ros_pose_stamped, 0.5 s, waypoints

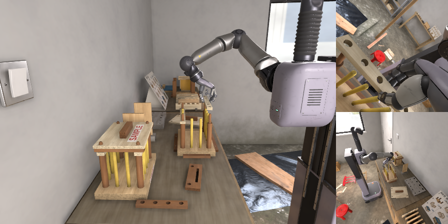R 329 -267 237, 0 0 -100, -100 0 0, 20, tips 13 23 104, 19 55 105, 5 55 105, -8 36 47. Base. Camera 472 759 483, 4 -96 -28, -100 -4 -2
pose: {position: {x: 0.3289, y: -0.2669, z: 0.2373}, orientation: {x: -0.708, y: 0.706, z: -0.002, w: 0.001}}
gripper: {position: 0.0197}
thumb: {thumb_x: 0.0127, thumb_y: 0.0228, thumb_z: 0.1044}
index: {index_x: 0.0195, index_y: 0.0552, index_z: 0.1053}
middle: {middle_x: 0.0048, middle_y: 0.0549, middle_z: 0.1052}
ring: {ring_x: -0.0083, ring_y: 0.0358, ring_z: 0.0474}
base: {forward: 0.0000, left: 0.0000, turn_left: 0.000}

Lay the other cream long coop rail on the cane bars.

pose: {position: {x: 0.3249, y: -0.2651, z: 0.2233}, orientation: {x: -0.702, y: 0.712, z: 0.000, w: 0.001}}
gripper: {position: 0.0051}
thumb: {thumb_x: 0.0136, thumb_y: 0.0341, thumb_z: 0.1014}
index: {index_x: 0.0189, index_y: 0.0503, index_z: 0.1041}
middle: {middle_x: 0.0046, middle_y: 0.0494, middle_z: 0.1032}
ring: {ring_x: -0.0083, ring_y: 0.0349, ring_z: 0.0481}
base: {forward: 0.0000, left: -0.0002, turn_left: -0.001}
